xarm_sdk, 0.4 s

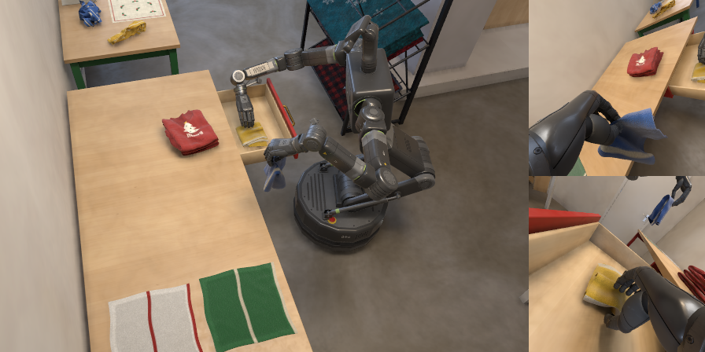R 546 -88 689, -9 28 -96, -30 91 29, 53, tips 15 13 124, 21 81 125, 4 81 125, -13 81 121, -27 83 110. L 445 430 1022, 13 -4 -99, -95 29 -14, 0, tips 14 -44 122, 16 -59 125, 4 -59 126, -12 -53 122, -28 -54 110. Base. Camera 563 1588 2383, -4 -62 -78, -100 0 6
right.set_servo_cartesian([546.2, -88.3, 689.0, 163.1, -0.1, -162.0])
right.set_gripper_position(465)
right.move_thumb(14.6, 13.2, 124.3)
right.move_index(21.4, 80.6, 125.4)
right.move_middle(4.4, 80.9, 125.3)
right.move_ring(-12.8, 81.1, 121.2)
right.move_little(-27.5, 83.3, 109.6)
left.set_servo_cartesian([445.0, 429.5, 1022.1, -172.2, -0.3, -106.9])
left.set_gripper_position(0)
left.move_thumb(14.3, -44.1, 121.5)
left.move_index(16.0, -59.2, 125.5)
left.move_middle(3.5, -58.6, 125.9)
left.move_ring(-12.3, -52.6, 122.2)
left.move_little(-27.7, -53.6, 109.6)
base.move(0.0, 0.0, 0.0)

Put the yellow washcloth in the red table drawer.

right.set_servo_cartesian([545.2, -85.2, 687.9, 162.2, 0.1, -162.0])
right.set_gripper_position(357)
right.move_thumb(15.6, 19.7, 123.8)
right.move_index(21.0, 75.6, 124.8)
right.move_middle(4.4, 76.9, 124.8)
right.move_ring(-12.8, 76.1, 121.2)
right.move_little(-27.5, 79.8, 109.6)
left.set_servo_cartesian([444.8, 429.5, 1022.2, -172.2, -0.3, -106.9])
left.move_thumb(19.8, -72.9, 105.3)
left.move_index(19.6, -37.1, 116.4)
left.move_middle(4.6, -45.8, 119.9)
left.move_ring(-12.2, -51.8, 121.9)
left.move_little(-27.6, -53.5, 109.6)
base.move(0.0, 0.1, 0.0)
